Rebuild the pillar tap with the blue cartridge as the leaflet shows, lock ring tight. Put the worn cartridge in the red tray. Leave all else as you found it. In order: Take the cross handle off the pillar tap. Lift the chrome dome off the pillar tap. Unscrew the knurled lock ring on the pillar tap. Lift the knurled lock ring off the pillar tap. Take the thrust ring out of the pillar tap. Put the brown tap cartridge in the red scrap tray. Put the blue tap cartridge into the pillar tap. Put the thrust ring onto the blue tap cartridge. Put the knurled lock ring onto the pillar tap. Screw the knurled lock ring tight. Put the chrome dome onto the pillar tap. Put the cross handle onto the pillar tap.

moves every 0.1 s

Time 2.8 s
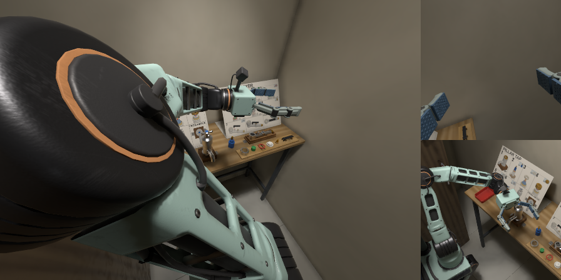C542 R561549355599507511511494401138e483513265

hold
B497498502
B490492508
B480483516
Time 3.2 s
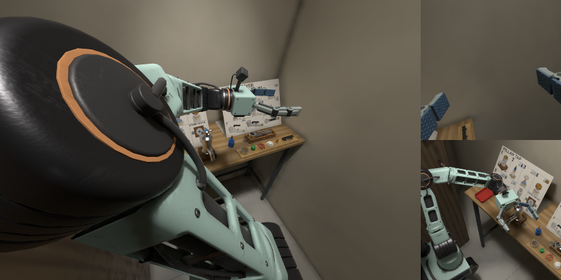C542 R561549355599507511511494401138e482513266

B471476523
B466471527
B463468530
B462468530
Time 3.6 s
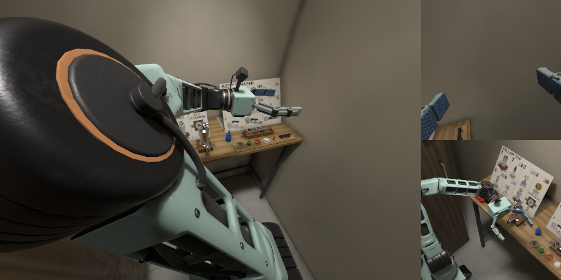C542 R561549355599507511511494401138e480513268

B466472527
B473477522
B480483516
B490492509
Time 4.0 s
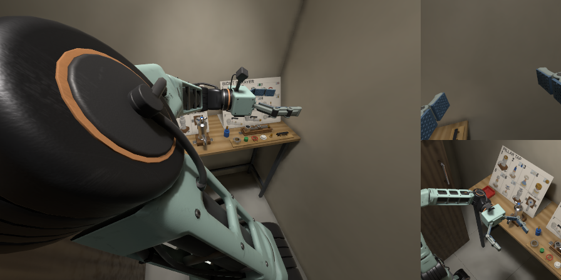C541 R561549355599507511511494401138e482513266

hold
hold
hold
hold
hold
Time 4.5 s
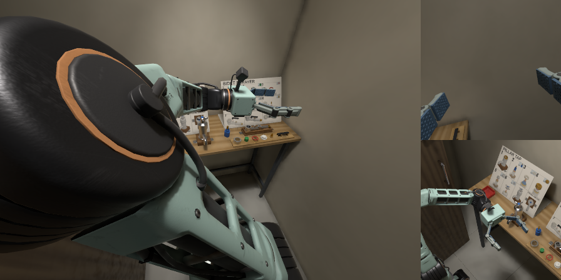C542 R561549355599507511511494401138e483513265

R500499500
R500495500e500495500
R500488500e500488500
R500482500e500482500
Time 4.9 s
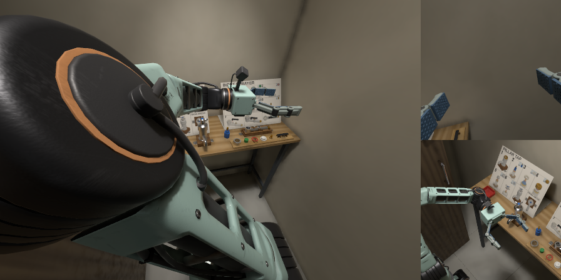C542 R561548355599507511511494401138e483513265

R500476500e502479499
R500475500e502478499
R500479500e500480500
R500479500e500480500
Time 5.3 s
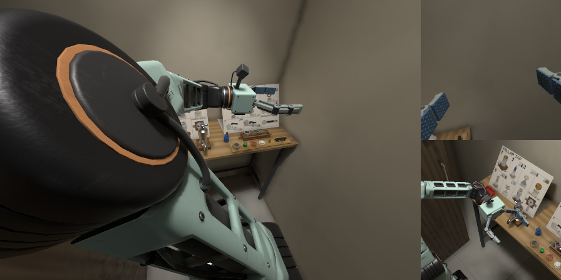C542 R561547355599507511511494401138e484513265

R500481500e499481500
R500481500e499481501
R500481500e499480501
R500483500e499480501
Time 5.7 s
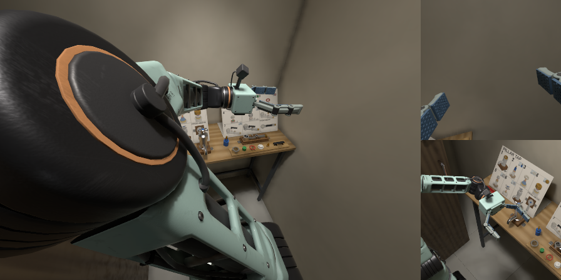C542 R561547355599507511511494401138e483514265

R500488500e497483502
hold
hold
hold
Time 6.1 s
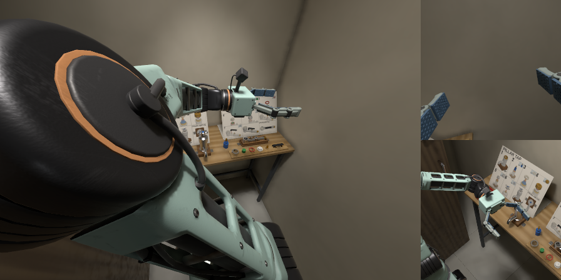C542 R561549355599507511511494401138e482513265

hold
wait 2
R500500502500499500500
R499501507501497500500
R497502512501495500500e493505500
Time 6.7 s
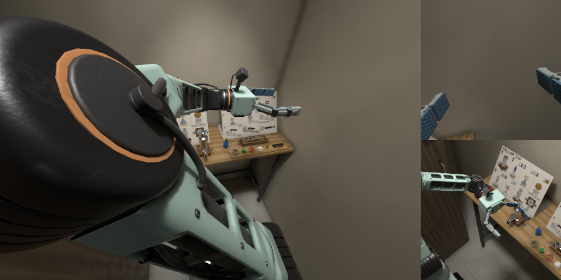C541 R561549356599507513513494401138e483513265

R495503518502492500500e487508499
R492503523503490500500e486509498
R490505528502488500500e485511498
R487506532502485500500e483513498
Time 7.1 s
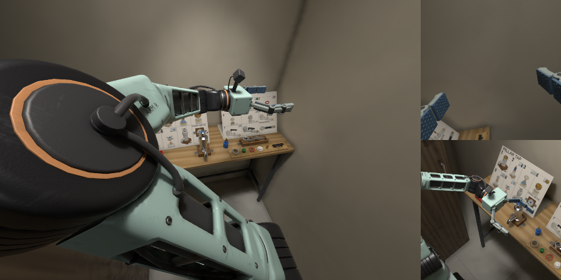C541 R558551366596506527527497404138e476517265

R483507535502483501500e481514497
R479509538501481501500e479517497
R475511539500480501500e478520497
R470514539500479502500e477522497
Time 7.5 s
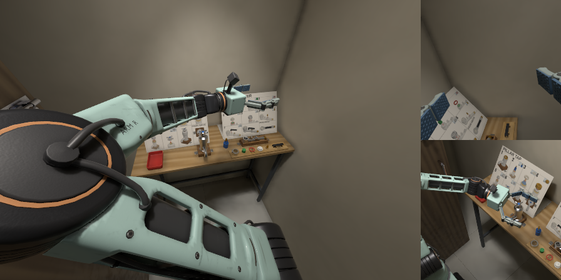C542 R549555382586506551551499414138e467524265

R465518538498478503500e477524497
R462521535496478503500e477525498
R459524532495478503500e477527498
R457528527493478504500e478529498
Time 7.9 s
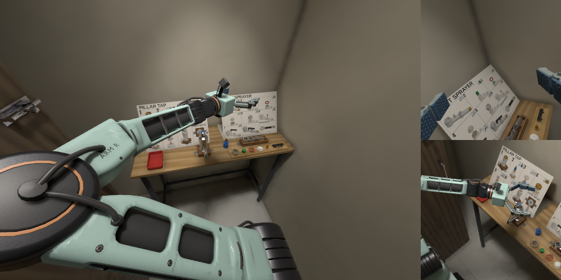C541 R533564398565512575576498435138e457536265

R457531521492479504500
R458533515491480505500e482529499
R459535509490482505500e485528500
R461537504489483505500e485529500
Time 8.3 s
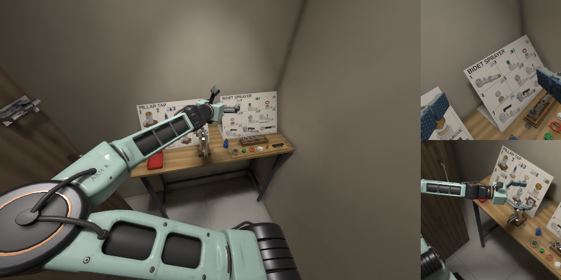C542 R514578405539527588592497460138e448549264

R465536499488485504500e487528502
R469535496488487504500e489526502
R472533493489489504500e492523502
R476531491489490504500e493521502
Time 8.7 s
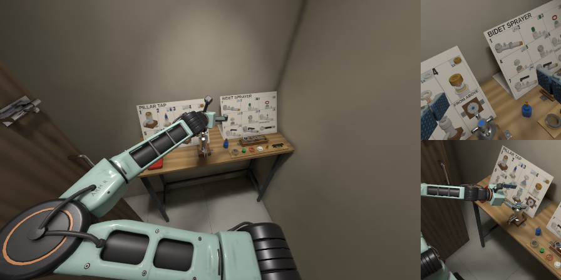C542 R500594403519543588598497480138e443562265

R481526490490492503500e495518503
R485522490491494503500e496515502
R488517491493495502500e497511501
R492512494495497501500e498508501
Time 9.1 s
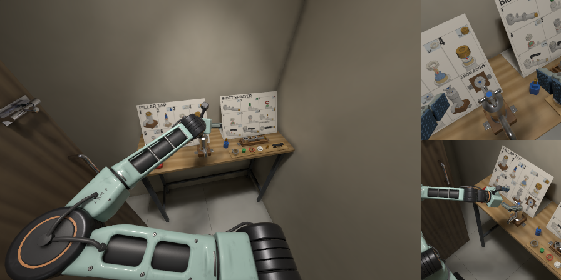C542 R493604399509555583599499490138e441569265

R495507496497498501500e499504501
R498503498e500501501
Re500500500
hold
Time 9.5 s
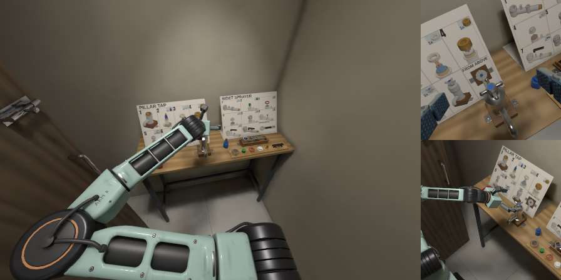C542 R492606398507557582600500491138e441571265

hold
R499506504499496500485
R499514508499491500460
R500521511500486501460
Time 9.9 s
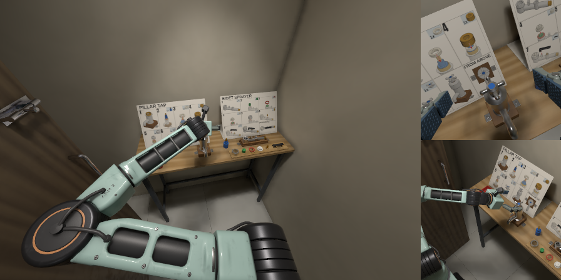C541 R491610400499558582600500501124e441571269

R499525512500483501460e502512537
R499524513500485500460
R499522513500489500500
R499516509500494500500
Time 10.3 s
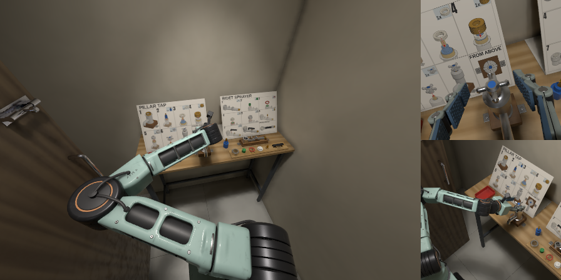C542 R491620406484558580598500520078e442576284

R499510505500498500500
R499505502
hold
hold
R500500500500500500460
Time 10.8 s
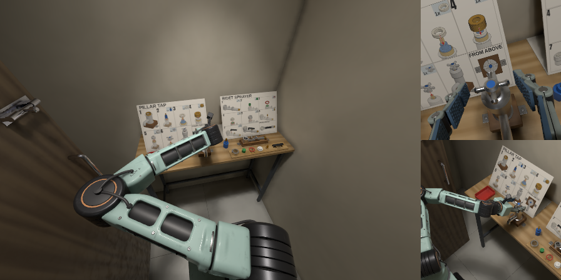C542 R491622407483558580598500521078e443577286

R500500500500500500460
R500500500500500500460
R500500500500500500460
R500500500500500500460
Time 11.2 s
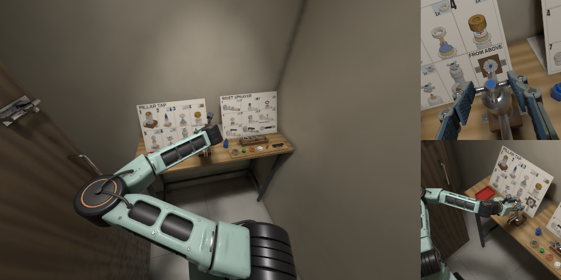C542 R491622407483558580598500521058e443577286

R500500500500500500490
R500500500500500500490
R500500500500500500490
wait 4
R499488500
R497479498
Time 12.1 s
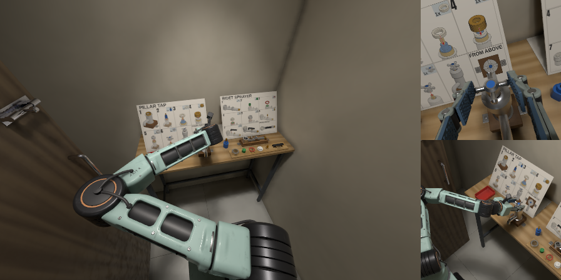C542 R491620407483558580598500521058e443576286

R485485489e496492479
R473498480e492503464
R465510474e491513455
R465519473
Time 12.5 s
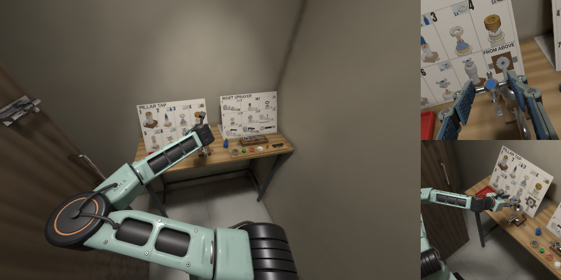C541 R481618399483558580598500521058e440576272

R467528476
R472534479500499500500
R480540485e499529477
R488544490
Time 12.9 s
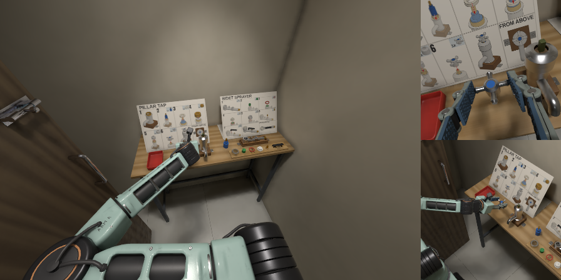C541 R468633390482557580598500522058e439587257

R494548495e501537493
R498547498499500500500e502537498
R500538500
R501527500
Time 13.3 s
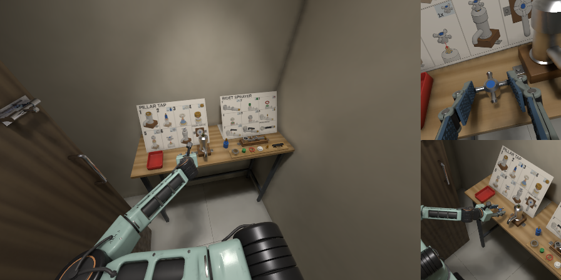C542 R467652389482558580598500522058e440602254

R501516500
R500510500
R500505500
hold
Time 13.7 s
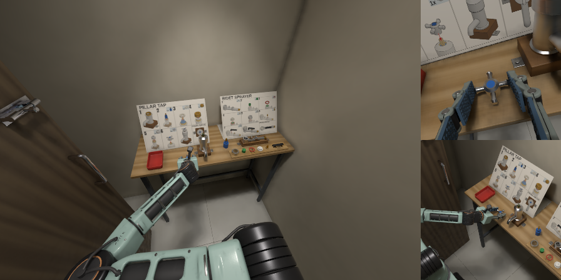C542 R467657389482558580598500522058e440605255

hold
R500501499500500500519
hold
hold
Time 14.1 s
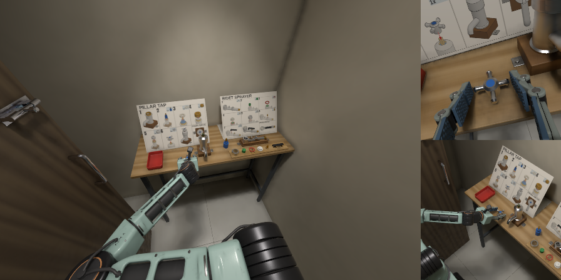C542 R467658388482558580598500522072e440606254

R500499501
hold
hold
R501495497
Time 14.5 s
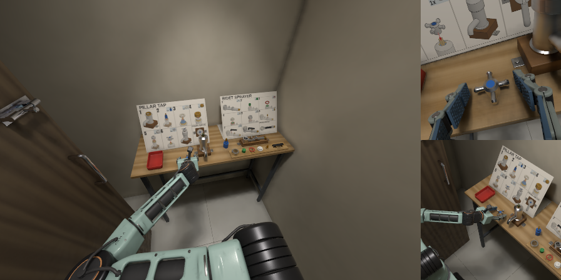C542 R467657389482558580598500522077e440606255

R503485492
R508473489
R515464490e497475498
R522461496499500500500e497474511
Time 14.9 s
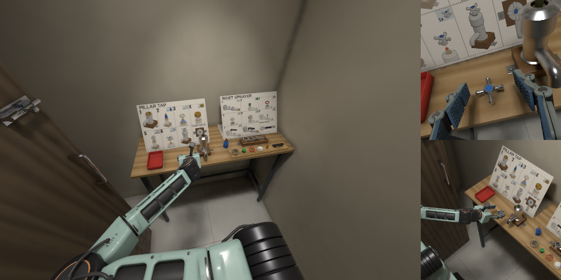C541 R472644385482558580598500522077e440598253

R529462504e497476525
R534466512499500500497
R536468517
R532477524
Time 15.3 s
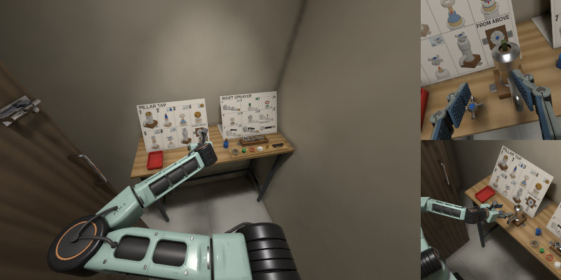C542 R486630390482559579598500522074e439587268

R524489534e507496551
R515501537
R505510532
R498512523
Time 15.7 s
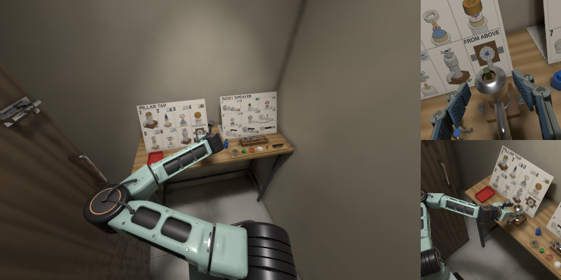C542 R492632404482559579598500522074e442587286

R497509513
R497505506
R499502502
hold
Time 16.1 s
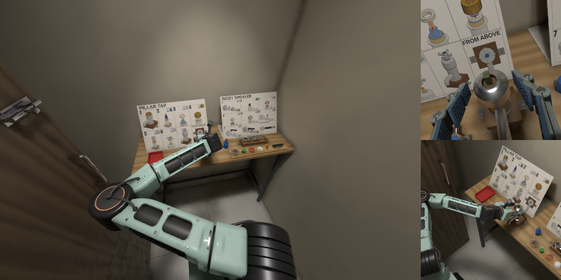C542 R491633407482559579598500522074e442589288

hold
R500500500500500500460
R500500500500500500460
R500500500500500500460
R500500500500500500460
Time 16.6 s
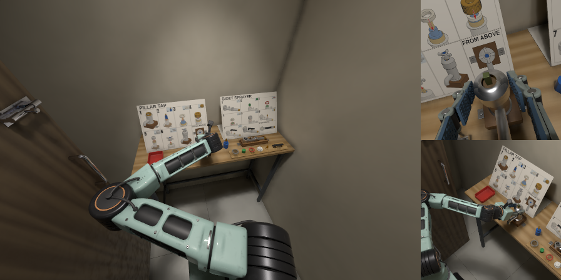C542 R491633407482559579598500522055e442589288

R500500500500500500490
R500500500500500500490
R500500500500500500490
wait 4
R500489500
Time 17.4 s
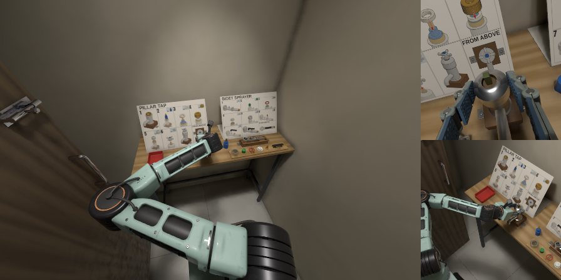C542 R491633407482559579598500522055e442589288

R500476500e501486500
R499463500e501478498
R495458500e501475495
R480474499e497486484
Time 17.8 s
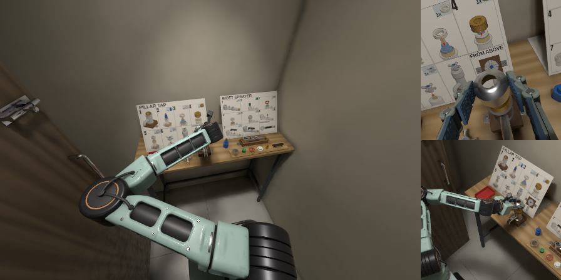C542 R490618407482559579598500522055e442580287

R464498498500500500500e493504474
R455513498
R455521498
R460527498
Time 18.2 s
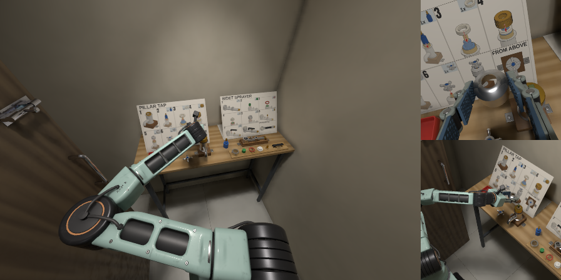C541 R473622406483559579598500522055e440583275

R466534498e497523482
R474541498
R483546499e500532493
R493547500e502535498
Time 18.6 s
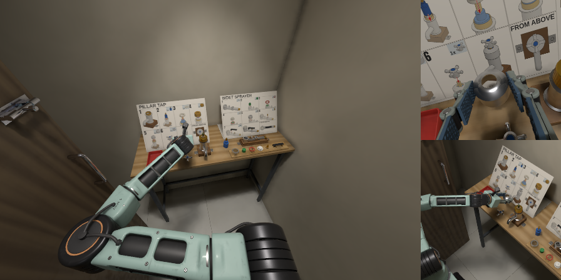C542 R461638406482559579598500521055e439594269

R498546500e503534499
R501538499e503527498
R501527499e503519499
R500517500e502511500
